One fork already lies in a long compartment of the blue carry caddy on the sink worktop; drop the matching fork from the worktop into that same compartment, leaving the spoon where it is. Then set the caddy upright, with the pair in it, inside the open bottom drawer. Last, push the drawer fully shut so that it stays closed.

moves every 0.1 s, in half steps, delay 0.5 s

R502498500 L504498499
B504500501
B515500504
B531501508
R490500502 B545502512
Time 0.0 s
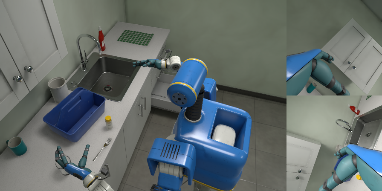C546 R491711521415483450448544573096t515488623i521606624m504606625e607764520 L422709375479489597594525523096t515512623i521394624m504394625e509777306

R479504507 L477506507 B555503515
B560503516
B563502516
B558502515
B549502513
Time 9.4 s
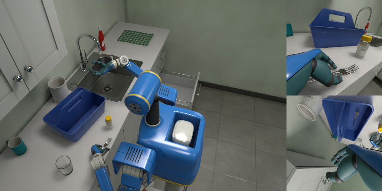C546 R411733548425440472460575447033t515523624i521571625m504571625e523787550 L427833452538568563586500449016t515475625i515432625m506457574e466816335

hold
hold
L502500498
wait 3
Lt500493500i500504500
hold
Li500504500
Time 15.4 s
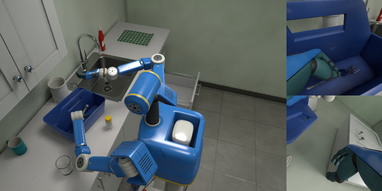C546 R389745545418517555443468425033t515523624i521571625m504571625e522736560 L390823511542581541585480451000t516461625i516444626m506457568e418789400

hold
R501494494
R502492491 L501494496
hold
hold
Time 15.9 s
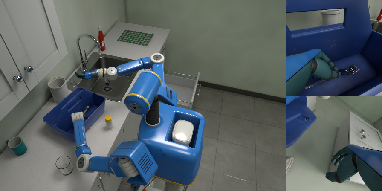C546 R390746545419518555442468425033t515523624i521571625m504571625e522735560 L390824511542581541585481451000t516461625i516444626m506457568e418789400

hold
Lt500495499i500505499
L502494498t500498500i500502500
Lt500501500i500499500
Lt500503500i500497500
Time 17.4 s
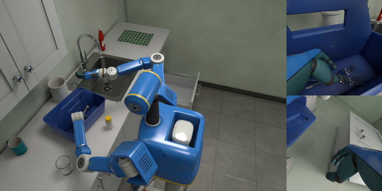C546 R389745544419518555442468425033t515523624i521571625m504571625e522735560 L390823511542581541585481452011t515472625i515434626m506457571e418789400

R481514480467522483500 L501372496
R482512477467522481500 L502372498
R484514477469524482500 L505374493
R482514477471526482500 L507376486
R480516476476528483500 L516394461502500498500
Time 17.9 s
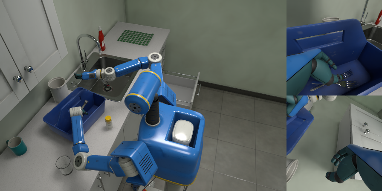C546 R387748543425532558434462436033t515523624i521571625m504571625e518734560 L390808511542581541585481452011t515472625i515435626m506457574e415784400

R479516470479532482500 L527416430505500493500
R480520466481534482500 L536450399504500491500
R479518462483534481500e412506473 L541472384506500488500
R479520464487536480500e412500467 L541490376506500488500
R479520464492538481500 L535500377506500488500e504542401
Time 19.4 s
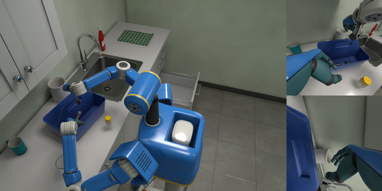C546 R375766522508576565404488527033t515523624i521571625m504571625e460737537 L401776455547571553586478454011t515472625i515435626m506457574e417788353

hold
hold
hold
R504496501500500500500
hold
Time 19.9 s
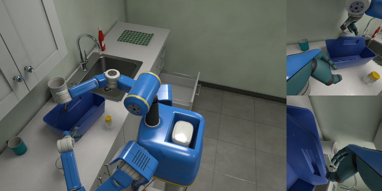C546 R373771514534573559414500550033t515523624i521571625m504571625e448738521 L398781443545569557587480456011t515472625i515435626m506457574e424792343

L502498502
L503498503
hold
hold
hold
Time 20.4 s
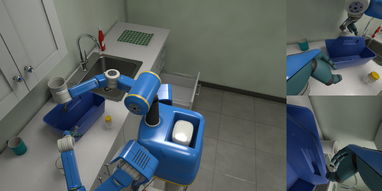C546 R373771515534573559413500550033t515523624i521571625m504571625e448738521 L398780444545569556587480456011t515472625i515435626m506457574e424792343

hold
R502516502
R503536503 L502498502
R503550505
R506546507
R505530505
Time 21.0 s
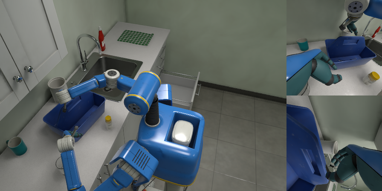C546 R373771515534573559413500550033t515523624i521571625m504571625e448738521 L398780444545569556587480456011t515472625i515435626m506457574e424792343

hold
hold
hold
hold
hold
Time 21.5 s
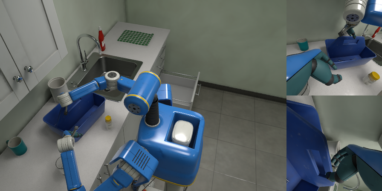C546 R373779516534573559413500550033t515523624i521571625m504571625e448743522 L398781444545569556587480456011t515472625i515435626m506457574e424792343

R505498505
R506498507
hold
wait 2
Rt500505500i500496500m500495500
hold
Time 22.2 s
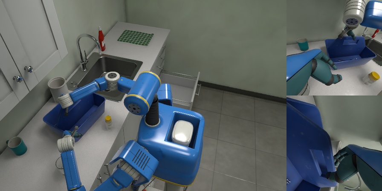C546 R373781516534573559413500550033t515523624i521571625m504571625e448744522 L398780444545569556587480456011t515472625i515435626m506457574e424792343

Rm500495500
Rt500504500i500496500m500495500
Rt500504500i500496500m500495500
Ri500496500m500495500
Rt500504500i500496500m500495500
Rt500503500i500496500m500495500
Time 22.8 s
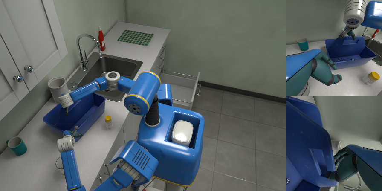C546 R374781517534573559413500550027t515526624i521569625m504567625e448744522 L398780444545569556587480456011t515472625i515435626m506457574e424792343

Rt500504500i500496500m500499500
Rt500504500i500496500
Rt500499500i500496500
Ri500495500
Rt501510497i500494498m500495498
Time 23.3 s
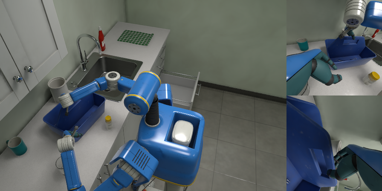C546 R374781517534573559413500550016t515531624i521563625m504561626e448744522 L398780444545569556587480456011t515472625i515435626m506457574e424792343

Rt502523492i499489495m500492497
R504494501t503532486i499484492m500489495
R502486500t503529487m500491496
R502474498m501490496
R501460496
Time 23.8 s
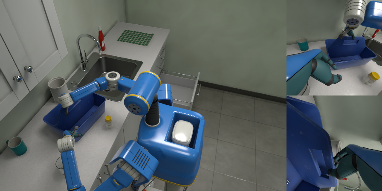C546 R374781517534573559413500550012t515532625i521558626m504560626e448744522 L398780444545569556587480456011t515472625i515435626m506457574e424792343

R503452495t502527488i498482492e496474493
R503442497e499468494
R506440499e496470493
R504456499e499480494
Re496488493
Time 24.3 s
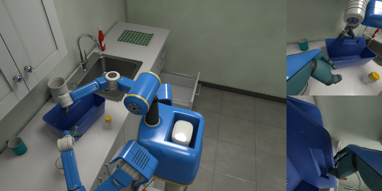C546 R373779517534573559413500550007t517536624i522558625m504558625e448742522 L398781444545569556587480456011t515472625i515435626m506457574e424792343

R504494501502500500500
R504496501
hold
B500499500
Rt500527488 B498495500
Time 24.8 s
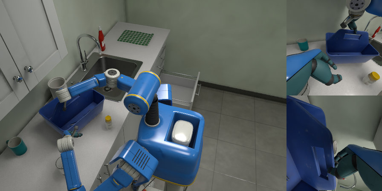C546 R373768516534573559413500550007t517536624i520558625m505557625e448737521 L398781444545569556587480456011t515472625i515435626m506457574e424792343

B496490500
B494484500
B492478500
B490472500
B488466500
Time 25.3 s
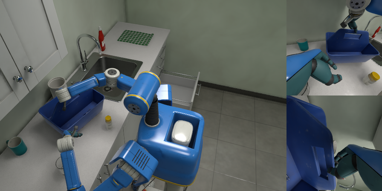C546 R373768516534573559413500550007t517536624i520558625m505557625e448736522 L398781444545569557587480456011t515472625i515435626m506457574e424792344

B487461500
B485457500
B483453499
Rt499527488m500491495 B481449499
B480444500
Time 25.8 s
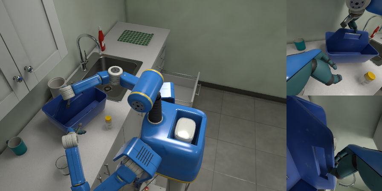C546 R380768524534573560413500550007t517536624i520558625m505557625e457736533 L405781453545569557587480455011t515472625i515435626m506457574e432792354

L506496501 B479441500
B478438500
B477435499
B476432499
B475430499
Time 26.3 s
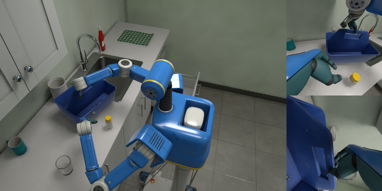C546 R396768545535573559414500550007t517536624i520558625m504557625e474736553 L421781473545569556587480455011t515472625i515435626m506457574e449792375

B475429500
B474429500
B474427500
Rt499526488 B474427499
B474427499
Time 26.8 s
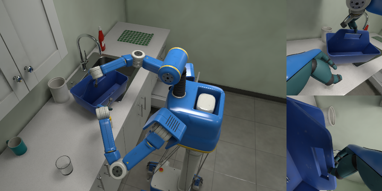C546 R419768573535573559414500550007t516536624i520558625m504557625e497736582 L443781501545569556587480455011t515472625i515435626m506457574e471792403

B474428499
B474428500
B475430500
B476433500
B477435499
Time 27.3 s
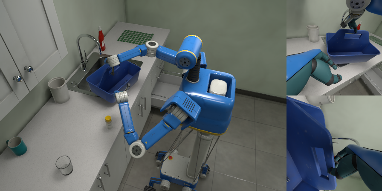C546 R444768604535573559414500551007t516536624i520558625m504557625e522736612 L469781532545569556587480455011t515472625i515435626m506457574e496792434

B478439499
Rt498526488 B479442499
B480444500
B482449500
B483453500
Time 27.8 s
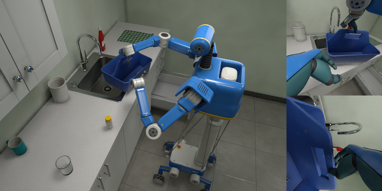C546 R469768635535573559414500551007t516536624i520558625m504557625e546736642 L493780563545570556587480455011t515472625i515435626m506457574e521792464

B485459500
B487463500
B489467500
B490473499
B492479499
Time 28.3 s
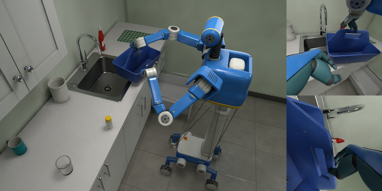C546 R489768659535573559414500551007t515536624i520558625m504558625e565736665 L513781587545570556587480455011t515472625i515435626m506457574e539792487

B494484500
B497490500
B498495500
hold
hold
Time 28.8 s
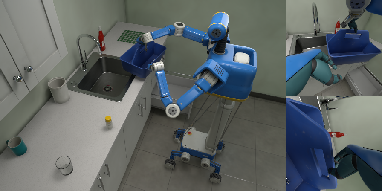C546 R501768674535573559414500551007t515536624i520558625m504558625e576736678 L525781601545570556587480455011t515472625i515435626m506457574e550792500

hold
hold
hold
hold
hold
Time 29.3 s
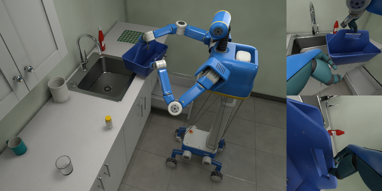C546 R503768676535573559414500551007t515536624i520558625m504558625e578736680 L527781604545570556587480455011t515472625i515435626m506457574e552792502

hold
hold
hold
R529488536500486500500
R554482576500470500500
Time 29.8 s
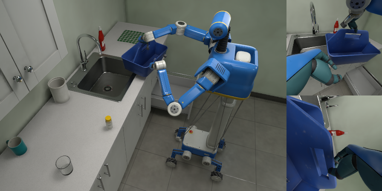C546 R503768676535573559414500551007t515536624i520558625m504558625e578736680 L527781604545569556587480455011t515472625i515435626m506457574e552792502

R578480605498464500500
R584482608498466498500
R589482601498472498500e624488593
R588484590500474498500e626482576
R593486581500480500500e632482564
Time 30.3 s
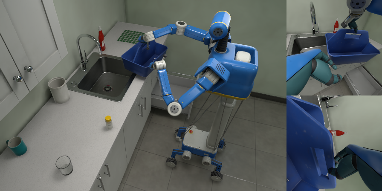C546 R505767679532573561411500546007t515536624i520558625m504558625e584736689 L526781603545569556587480455011t515472625i515435626m506457574e552792502

R597490574500484500500e632484550
R602490569e629482536
R607494566500498498500e629476524
R608498559
R609504555
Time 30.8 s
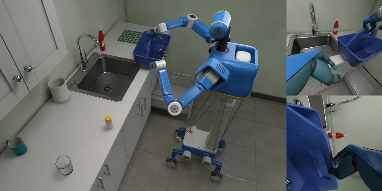C546 R524765704515573567402501521007t515536624i520558625m504558625e615733712 L527781604545570556587480455011t515472625i515435626m506457574e552792502

R609512553500506498500
R608518551498508498500
R606526550498510498500
R603534546500510500500
R599546545500510500500
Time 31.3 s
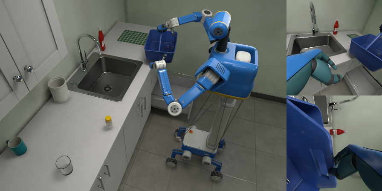C546 R548765721511573567401501516007t514536624i520558625m504558625e647727717 L527780604545569556587480455011t515472625i515435626m506457574e552792502

R594558544500510498500
R584570542500508498500
R575580542500508498500
R562588539500506500500t499526489m501490495
R554596537500506500500
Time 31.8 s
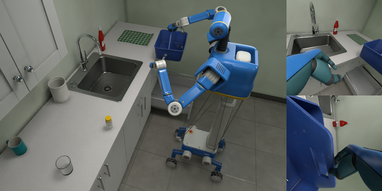C546 R573772734516574566403501522007t514536624i520558625m504558625e672718710 L527780604545570556587480455011t515472625i515435626m506457574e552792502

R543602535
R536604533500502498500
R532608532
R525608529
R521610528
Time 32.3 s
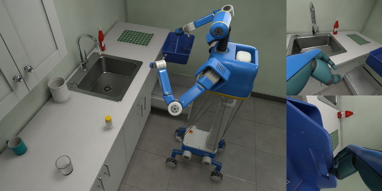C546 R592792746520574564404502529007t514536624i520558625m504558625e679715706 L527780604545570556587480455011t515472625i515435626m506457574e552792502

R516610527
R514610526
R510610524e456574524
R510610524500498500500e457578520
R506610525e458584516
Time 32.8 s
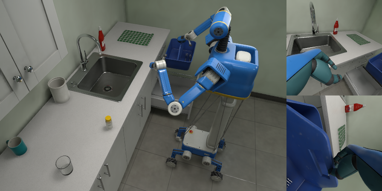C546 R600819754522574563405503530007t514535624i520557625m504558625e671725713 L527780604545570556587480455011t515472625i515435626m506457574e552792502

R507612523e463594509
R505612523500498500500e462600503
R505612523e462598494
R503602522500498500500e464594488
R503568512e475568489
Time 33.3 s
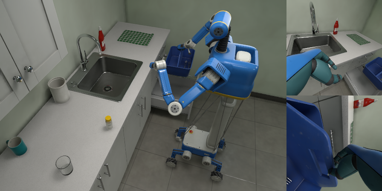C546 R602845761522574563404503529007t514535624i520557625m504558625e663740717 L527781604545570556587480455011t515472625i515435626m506457574e552792502

R502524502
hold
hold
hold
Rt501527488
